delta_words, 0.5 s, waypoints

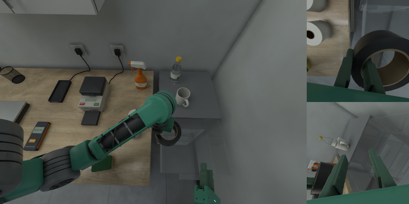R 224 580 18, 28 31 91, 61 67 -42, 45. L 21 565 172, 0 100 0, 97 0 -25, 20. Base. Head 55 60. Camera 920, 0 87 50, 100 0 0

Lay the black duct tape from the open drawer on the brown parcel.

R left 1 L left 1 near 1 tipaway 0 close 19 B386543651
